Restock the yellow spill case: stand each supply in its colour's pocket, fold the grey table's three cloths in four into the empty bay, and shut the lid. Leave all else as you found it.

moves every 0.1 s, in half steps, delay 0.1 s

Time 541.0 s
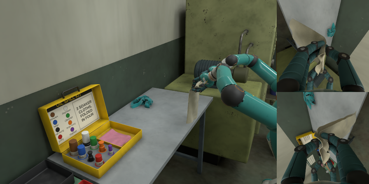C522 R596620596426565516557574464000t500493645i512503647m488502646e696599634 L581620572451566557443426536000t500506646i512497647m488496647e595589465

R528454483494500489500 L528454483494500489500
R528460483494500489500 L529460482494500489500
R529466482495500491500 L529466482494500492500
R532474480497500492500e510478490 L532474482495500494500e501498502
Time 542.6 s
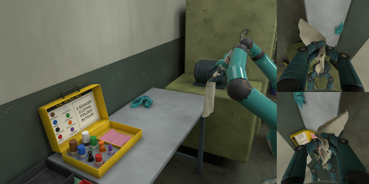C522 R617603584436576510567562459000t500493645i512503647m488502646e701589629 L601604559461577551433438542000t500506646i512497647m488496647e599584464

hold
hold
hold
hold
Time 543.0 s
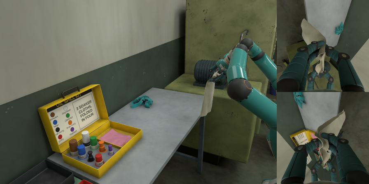C522 R617603584436576510567562459000t500493645i512503647m488502646e701589629 L601604559461577551433438542000t500506646i512497647m488496647e599584464

hold
hold
hold
hold
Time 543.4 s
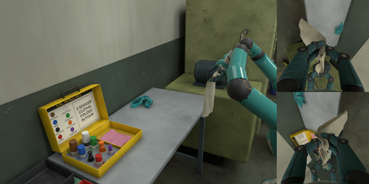C522 R617603584436576510567562459000t500493645i512503647m488502646e701589629 L601604559461577551433438542000t500506646i512497647m488496647e599584464

hold
hold
hold
hold
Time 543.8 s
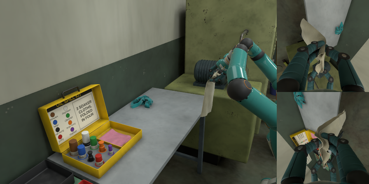C522 R617603584436576510567562459000t500493645i512503647m488502646e701589629 L601604559461577551433438542000t500506646i512497647m488496647e599584464

B501501500
B503503500
B505505500
B508509500
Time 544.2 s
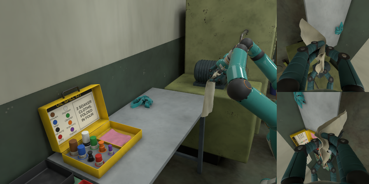C522 R616603584436576510567562459000t500493645i512503647m488502646e699589629 L600603559461577551433438542000t500506646i512497647m488496647e597584463

B511512500
B514515500
B517518500
B519521500
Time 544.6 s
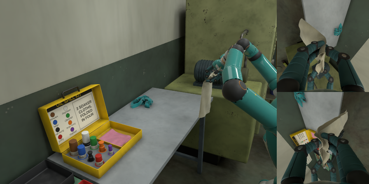C522 R609603582436576510567562459000t500493645i512503647m488502646e691589627 L593603557461577551433438542000t500506646i512497647m488496647e589584461

B521524500
B523526500
B526528500
B528530500
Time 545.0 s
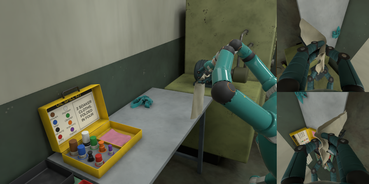C522 R595603577436576510567562459000t500493645i512503647m488502646e676589622 L579603552461577551433438542000t500506646i512497647m488496647e574584457

B529533500
B531534500
B532535500
B533537500
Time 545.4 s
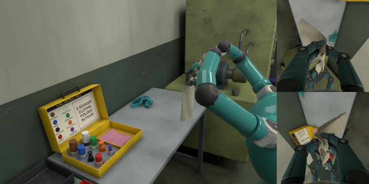C522 R576603572436576510567562459000t500493645i512503647m488502646e657589617 L560603547461577551433438542000t500506646i512497647m488496647e554584451

B534538500
R499500498 B535538500
B535538500
B535539500
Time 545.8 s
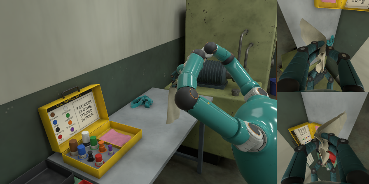C522 R554603566436576510567562459000t500493645i512503647m488502646e634589611 L538604541461577551433438542000t500506646i512497647m488496647e532584445

B535539500
B534538500
B534538500
B533536500
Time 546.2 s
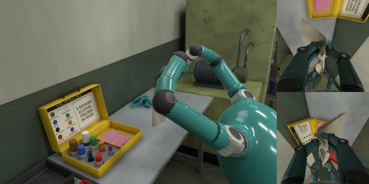C522 R529603559436576510567562459000t500493645i512503647m488502646e612589604 L513604534461577551433438542000t500506646i512497647m488496647e511584439

B532535500
B531534500
B530533500
B528531500
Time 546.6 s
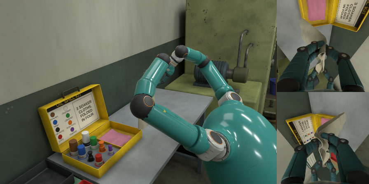C522 R511603554436576510567562459000t500493645i512503647m488502646e593589599 L496604529461577551433438542000t500506646i512497647m488496647e491584433

B525528500
B523526500
B522524500
B520522500
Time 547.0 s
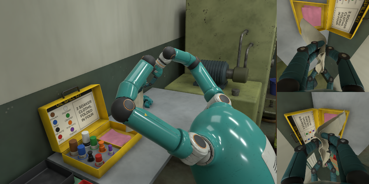C522 R495603549436576510567562459000t500493645i512503647m488502646e577589594 L480604524461577551433438542000t500506646i512497647m488496647e475584429

B517519500
B514515500
B511512500
B508510500
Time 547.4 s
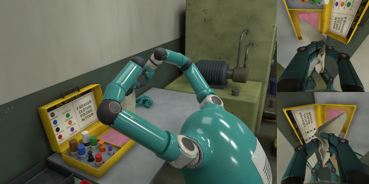C522 R485603546436576510567562459000t500493645i512503647m488502646e568589592 L469604521461577551433438542000t500506646i512497647m488496647e466584426

B506507500
hold
hold
hold
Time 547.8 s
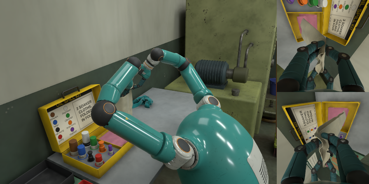C522 R482603545436576510567562459000t500493645i512503647m488502646e566589591 L466604520461577551433438542000t500506646i512497647m488496647e464584425

hold
hold
hold
hold
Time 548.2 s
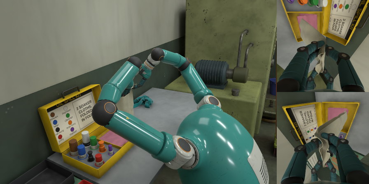C522 R482603545436576510567562459000t500493645i512503647m488502646e566589591 L467604521461577551433438542000t500506646i512497647m488496647e464584425

hold
hold
hold
hold
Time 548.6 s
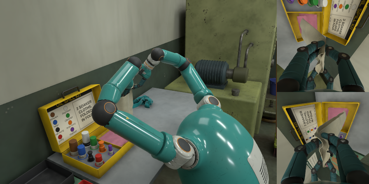C522 R482603545436576510567562459000t500493645i512503647m488502646e566589591 L467604521461577551433438542000t500506646i512497647m488496647e464584425

hold
hold
hold
hold
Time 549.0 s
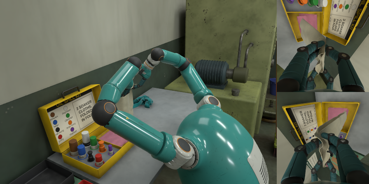C522 R482603546436576510567562459000t500493645i512503647m488502646e566589591 L467604521461577551433438542000t500506646i512497647m488496647e464584425

hold
R500510500 L500510500
R500520500499500498500 L500522500499500498500
R498538501496500495500 L498538501498500497500
R497552502496500495500 L497552502496498495500
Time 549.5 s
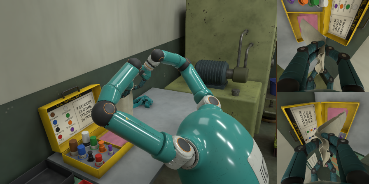C522 R482606545436577509567561458000t500493645i512503647m488502646e566590592 L467607521462577551433439542000t500506646i512497647m488496647e463586425

R496560501496500495500 L495560504493498495500
R497560502497500492500 L495560504493500495500
R492556506495500494500 L491556505495500494500e490516503
R486550508495500494500 L485550507495498494500e491514505
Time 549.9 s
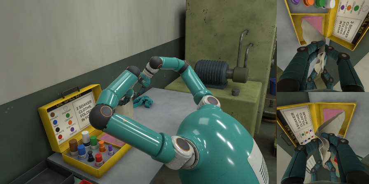C522 R481619546440580507570557457000t500493645i512503647m488502646e565596595 L466620521464581547430443544000t500506646i512497647m488496647e460590426

R479542512495500494500 L480542513493498495500e490514513
R471536518493500495500 L472536520493498495500e489516519
R463530524495498497500 L463528524496500495500e491516517
R458522528495498497500e486514501 L457524526498500497500
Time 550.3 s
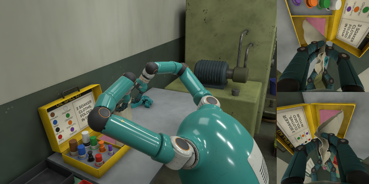C522 R476629549443582503572552454000t500493645i512503647m488502646e562600597 L461629524467584543427448545000t500506646i512497647m488496647e458594430

R451516528e482508496 L452518530496498498500
R448516531497500500500 L449516533
R448520534496500498500 L448518534499500498500
R449524533 L449522533499500498500
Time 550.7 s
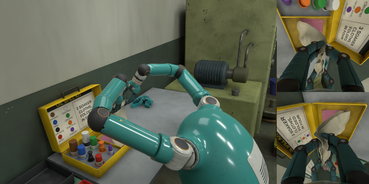C522 R465633556445583501574549454000t500493645i512503647m488502646e557603596 L450633531468586541426451546000t500506646i512497647m488496647e456597436

R452532530499498498500 L451532528497498500500
R457540526497498500500 L457542526497498500500
R461546525 L461546525
R465548523498500501500 L463548524498500501500e495520522
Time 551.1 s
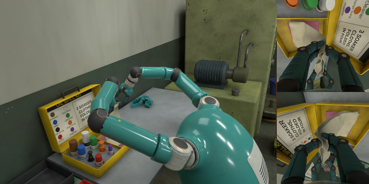C522 R455641562446584498575547454000t500493645i512503647m488502646e552609596 L440641538469587539425452547000t500506646i512497647m488496647e454603442

R465546520 L466548522497500500500e496518521
R466546519497500500500 L469544519
R472542517 L471542518500498500500
R477538516 L474540515
